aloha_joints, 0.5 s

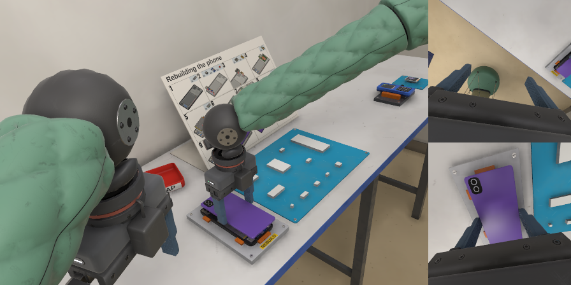R joints -42 131 27 101 117 -65 51, 769 -455 44, -1 0 -100, -38 -92 0, 76. L joints 109 17 -87 92 108 -98 77, 729 -107 243, 0 0 -100, 0 -100 0, 110. Torso joints 498. Camera 516 69 569, 41 -75 -51, -91 -40 -13
[1.899, 0.300, -1.511, 1.605, 1.885, -1.709, 1.337, 1.00, -0.729, 2.282, 0.474, 1.755, 2.041, -1.136, 0.893, 0.69, 0.498]

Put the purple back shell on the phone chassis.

[1.899, 0.300, -1.511, 1.605, 1.885, -1.709, 1.337, 1.00, -0.742, 2.288, 0.476, 1.757, 2.040, -1.121, 0.901, 0.66, 0.498]
